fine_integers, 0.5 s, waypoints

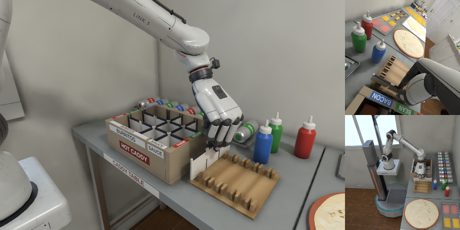R 550 -279 971, 0 17 -99, -8 -98 -17, 0, tips 22 54 176, 23 76 179, 9 62 98, -14 57 87, -30 57 78. Base. Camera 96 -541 1263, 67 64 -36, 69 -73 -1
55008,-27852,97067,-29669,1247,147,0,2154,5368,17608,2341,7553,17850,888,6167,9761,-1363,5661,8746,-2974,5652,7833,0,0,0

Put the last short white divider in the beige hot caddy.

54926,-26799,106661,-29678,1258,146,0,2212,5838,17463,2423,7041,17655,889,6257,9313,-1452,5924,8284,-2986,5784,7509,-8,-12,-1
